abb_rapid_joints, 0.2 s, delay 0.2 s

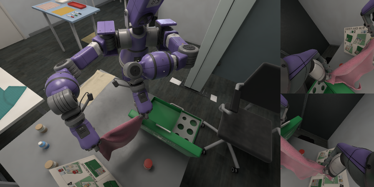R joints 109 45 -64 68 82 -73 -7, 651 -269 1102, 0 0 -100, 89 46 0, 2, tips 13 32 125, 24 49 125, 6 50 125, -10 43 56. L joints 125 5 -88 83 63 -98 93, 557 -66 1103, 0 0 -100, -95 -32 0, 1, tips 13 -35 125, 23 -50 125, 6 -52 125, -10 -43 56. Torso joints 447. Base. Camera 840 -127 1648, -60 12 -79, 18 98 1
T_ROB_R: MoveAbsJ [109.3,45.3,-63.5,68.1,82.4,-73.1,-7.4], vmax, fine, tool0;
T_ROB_R: g_MoveTo 2.2;
T_ROB_R: Set_thumb [13.4,32.5,124.6];
T_ROB_R: Set_index [24.1,49.2,125.4];
T_ROB_R: Set_middle [5.9,50.1,125.4];
T_ROB_R: Set_ring [-10.3,42.8,55.5];
T_ROB_L: MoveAbsJ [124.7,4.9,-87.8,83.0,62.7,-97.9,93.2], vmax, fine, tool0;
T_ROB_L: g_MoveTo 0.6;
T_ROB_L: Set_thumb [13.1,-35.0,124.9];
T_ROB_L: Set_index [23.2,-49.6,125.4];
T_ROB_L: Set_middle [6.0,-51.7,125.4];
T_ROB_L: Set_ring [-10.0,-42.8,55.8];
Set_torso [447.2];
Set_base [0.0,0.0,0.0];

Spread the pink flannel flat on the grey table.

T_ROB_R: MoveAbsJ [109.1,45.4,-63.5,68.2,82.4,-72.9,-7.4], vmax, fine, tool0;
T_ROB_R: g_MoveTo 0.0;
T_ROB_R: Set_thumb [17.2,51.8,118.6];
T_ROB_R: Set_index [21.2,40.2,122.1];
T_ROB_R: Set_middle [5.3,42.5,121.4];
T_ROB_R: Set_ring [-10.3,42.9,55.4];
T_ROB_L: MoveAbsJ [124.7,4.7,-88.0,82.8,62.9,-97.7,93.2], vmax, fine, tool0;
T_ROB_L: g_MoveTo 0.0;
T_ROB_L: Set_thumb [17.0,-55.7,117.6];
T_ROB_L: Set_index [20.6,-40.0,121.3];
T_ROB_L: Set_middle [5.4,-43.5,121.2];
T_ROB_L: Set_ring [-10.0,-42.1,56.4];
Set_base [-0.1,0.0,0.0];
